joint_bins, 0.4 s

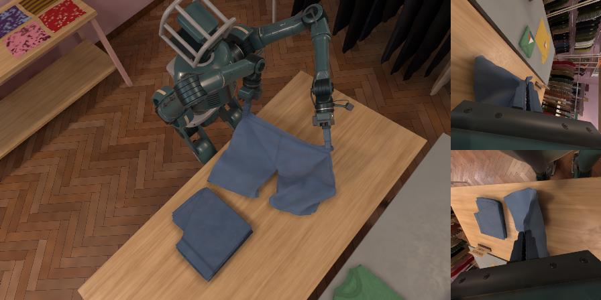R joints 144 1 -105 110 -45 90 80, 271 -18 1089, 10 -41 -91, -18 89 -42, 4. L joints 122 34 -122 96 -83 20 -90, 606 51 1094, 60 -59 -54, 11 -61 79, 4. Torso joints 365. Base. Camera 817 -534 2135, -41 28 -87, 72 68 -12

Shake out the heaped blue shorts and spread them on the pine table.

116 106 126 114 129 115 137 14 125 143 119 140 108 125 130 0 128 128 128 128
